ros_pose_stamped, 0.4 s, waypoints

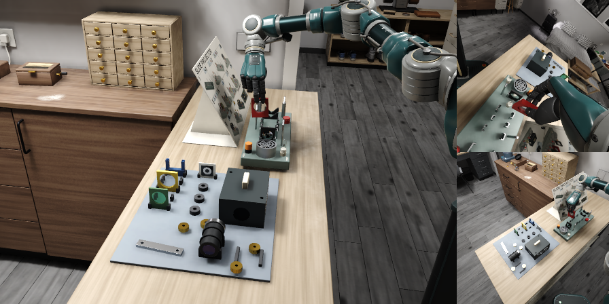R 122 -653 180, -7 7 -100, 70 72 0, 7, tips 15 35 124, 24 57 125, 6 57 125, -10 43 56, -22 42 51. Base. Camera 969 303 695, -53 -69 -49, -80 60 2
pose: {position: {x: 0.1223, y: -0.6534, z: 0.1805}, orientation: {x: -0.375, y: -0.926, z: -0.019, w: 0.043}}
gripper: {position: 0.0066}
thumb: {thumb_x: 0.0150, thumb_y: 0.0354, thumb_z: 0.1243}
index: {index_x: 0.0243, index_y: 0.0565, index_z: 0.1255}
middle: {middle_x: 0.0062, middle_y: 0.0574, middle_z: 0.1251}
ring: {ring_x: -0.0101, ring_y: 0.0434, ring_z: 0.0555}
little: {little_x: -0.0220, little_y: 0.0416, little_z: 0.0507}
base: {forward: 0.0000, left: 0.0000, turn_left: 0.000}

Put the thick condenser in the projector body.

pose: {position: {x: 0.0916, y: -0.6398, z: 0.1516}, orientation: {x: -0.372, y: -0.926, z: -0.024, w: 0.058}}
gripper: {position: 0.0000}
thumb: {thumb_x: 0.0190, thumb_y: 0.0574, thumb_z: 0.1163}
index: {index_x: 0.0216, index_y: 0.0448, index_z: 0.1208}
middle: {middle_x: 0.0061, middle_y: 0.0484, middle_z: 0.1204}
ring: {ring_x: -0.0103, ring_y: 0.0437, ring_z: 0.0553}
little: {little_x: -0.0216, little_y: 0.0416, little_z: 0.0507}
base: {forward: 0.0000, left: -0.0003, turn_left: 0.000}
